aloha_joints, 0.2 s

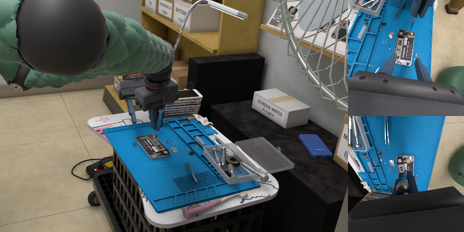R joints 91 28 -110 101 86 -61 134, 751 4 108, 5 16 -99, -87 -48 -12, 10. L joints 21 31 -26 110 64 -78 145, 719 117 70, 20 -64 -74, -95 -30 0, 49. Torso joints 433. Base. Camera 645 -1005 618, 14 89 -43, 99 -12 6
[0.372, 0.534, -0.459, 1.928, 1.111, -1.358, 2.536, 0.44, 1.582, 0.497, -1.913, 1.769, 1.498, -1.069, 2.347, 0.09, 0.433, 0.000, 0.000, 0.000]

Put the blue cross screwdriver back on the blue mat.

[0.397, 0.549, -0.458, 1.947, 1.175, -1.404, 2.500, 0.37, 1.567, 0.543, -1.905, 1.836, 1.450, -0.964, 2.194, 0.00, 0.433, 0.000, 0.000, 0.000]
